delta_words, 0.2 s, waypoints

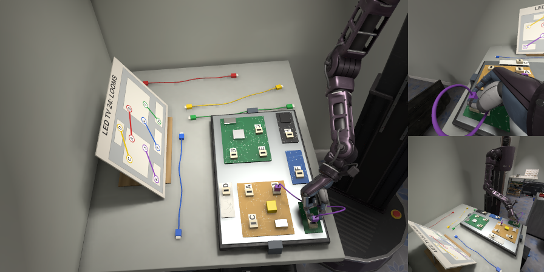R 255 943 453, 4 66 -75, -100 0 -5, 6, tips 13 26 104, 13 51 105, 6 38 52, -9 36 47, -18 35 43. Base. Camera 1040, -5 78 63, 100 6 0

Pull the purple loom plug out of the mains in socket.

R left 2 close 6t502518494i503483493m500499501r500500500l500500500 B500500500
